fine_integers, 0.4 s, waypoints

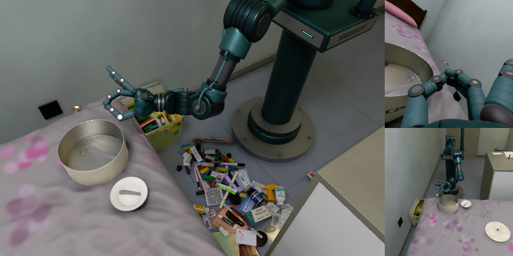R 872 -13 693, 89 -45 10, -42 -71 57, 0, tips 0 -9 139, 35 103 129, 12 -1 142, -12 1 141, -35 103 129. Camera 997 676 1346, -35 -54 -77, -84 54 0
87166,-1295,69276,17131,1253,16259,0,0,-913,13909,3454,10300,12882,1152,-81,14153,-1152,75,14119,-3454,10293,12889

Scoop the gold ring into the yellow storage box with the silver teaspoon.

81384,-7474,68797,16433,-1223,14140,0,0,-279,13600,3455,10485,12674,1152,-1236,13389,-1151,-94,14056,-3455,10484,12676
